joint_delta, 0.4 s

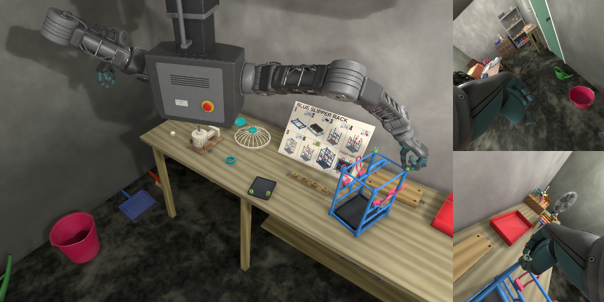R joints 57 135 -101 101 -118 43 -87, 43 -821 297, 0 0 -100, -22 -98 -1, 12, tips 15 33 124, 24 60 125, 6 61 125, -10 40 63. L joints 43 144 -54 140 108 -101 166, 113 523 453, -1 1 -100, 95 -30 -1, 26, tips 15 -26 124, 24 -68 126, 6 -67 125, -10 -40 66. Torso joints 515. Base. Camera -968 -420 1078, 74 25 -63, 29 -96 -3

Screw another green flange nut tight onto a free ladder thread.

R497370564372644837836488t501509498i499495499m500495499r500500495 L500500499500500501500501t500501500i500499500m500499500r500500500 B500500500
